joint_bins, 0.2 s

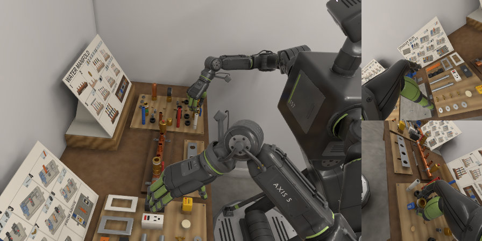R joints -18 60 12 114 80 -62 -31, 366 -354 874, 0 0 -100, 73 68 0, 21, tips 15 27 124, 24 62 125, 6 63 125, -9 41 57, -21 41 52. L joints 74 59 -50 106 64 -90 39, 519 298 1113, 0 0 -100, -100 0 0, 96, tips 15 12 123, 21 -106 124, 4 -106 125, -13 -107 122, -28 -104 102. Torso joints 450. Base. Camera 584 650 1635, -11 -76 -64, -99 8 8

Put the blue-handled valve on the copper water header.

129 133 135 133 133 122 135 15 128 130 127 128 127 128 127 127 128 127 129 127 128 129 127 128 128 128 128 128 128 128 255 128 128 128 128 128 128 128 128 128 128 128 128 128 128 128 128 128 128 128
